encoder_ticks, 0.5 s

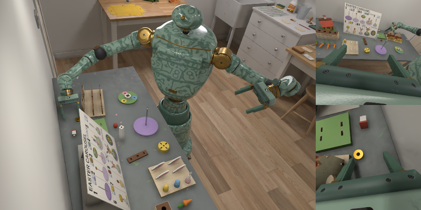R joints 51 60 -46 58 -86 66 -87, 589 -473 20, 50 47 -72, 69 -73 0, 76. L joints 10 70 37 105 -83 96 -66, 433 389 368, 48 -79 -39, -84 -54 5, 110. Torso joints 280. Base. Camera 1319 253 1023, -71 -21 -68, -36 93 10
2629,2726,1529,2706,1072,2794,1057,76,2163,2850,2465,3247,1108,3145,1298,110,280,0,0,2048

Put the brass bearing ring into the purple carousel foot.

2659,2689,1513,2688,1044,2785,1083,76,2163,2850,2465,3247,1108,3146,1298,110,280,0,0,2048
